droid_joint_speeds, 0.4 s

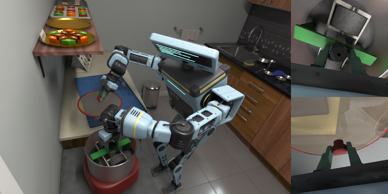R joints 124 45 -86 114 -113 81 -116, 567 -175 247, 57 7 -82, -12 99 0, 34. L joints 118 16 -92 69 92 -89 158, 601 92 139, 0 0 -100, -96 -28 0, 47. Torso joints 410. Base. Camera 804 648 870, -45 -68 -58, -86 49 10

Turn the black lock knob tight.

[0.00, 0.00, 0.00, 0.00, 0.00, 0.00, 0.00, 0.77, 0.00, 0.00, 0.00, 0.00, 0.00, 0.00, -0.01, 0.99, 0.000, 0.000, 0.000, 0.000]
